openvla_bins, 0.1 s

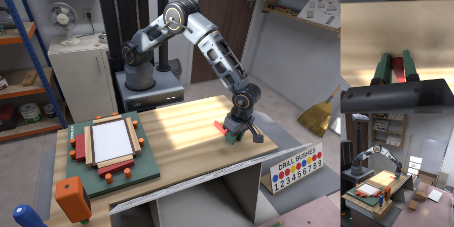R 242 92 746, -1 78 63, -87 30 -39, 25. Base. Camera 1420, 1 -78 -63

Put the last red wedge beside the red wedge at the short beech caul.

128 128 128 128 128 128 38 128 128 128
